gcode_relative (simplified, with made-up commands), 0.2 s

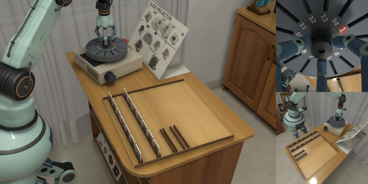R 454 369 160, 0 0 -100, 63 -78 0, 41, tips 0 -29 146, 24 14 146, -25 14 146. Base. Camera 9 -994 918, 33 72 -61, 91 -42 0

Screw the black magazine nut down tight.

G91 G1 X-0.4 Y-0.2 Z-0.2 A-0.4 B0.3 C23.9 S41.8
M100 (index) 1.1 0.5 0.1
